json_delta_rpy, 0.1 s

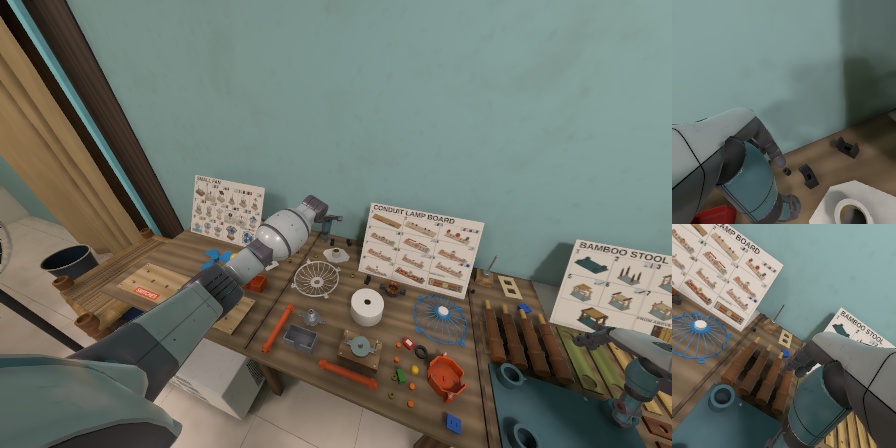R 489 -429 1021, 0 -1 -100, 100 0 0, 119, tips 21 -14 152, 30 130 154, 6 130 154. L 896 350 868, 1 0 -100, -98 -19 -1, 26, tips 22 -26 153, 22 -90 155, 9 -54 93. Base. Camera 128 29 1550, 76 27 -60, 34 -94 0

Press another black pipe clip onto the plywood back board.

{"left": {"position": {"x": 3.6, "y": -7.2, "z": -5.5}, "rotation": {"roll": 0.0, "pitch": 0.0, "yaw": 0.3}}}
